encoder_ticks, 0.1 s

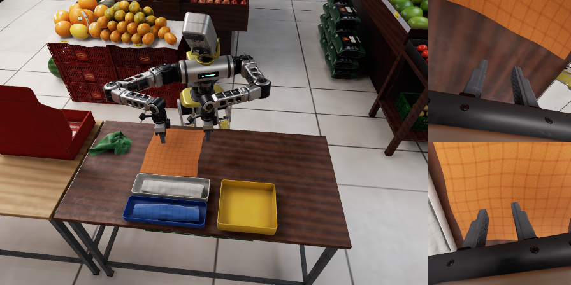R joints 95 69 -86 118 -84 97 -33, 376 -290 132, 0 0 -100, -99 13 0, 36. L joints 99 2 -91 84 -81 91 -16, 406 -66 133, 0 1 -100, -99 13 0, 37. Torso joints 337. Base. Camera 1424 -264 1159, -68 15 -72, 22 98 0
3132,2834,1070,3387,1095,3151,1671,36,3170,2075,1017,3004,1122,3083,1868,37,337,0,0,2048

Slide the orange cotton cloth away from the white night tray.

3132,2833,1070,3387,1095,3152,1672,36,3170,2076,1017,3006,1122,3082,1869,37,337,0,0,1987
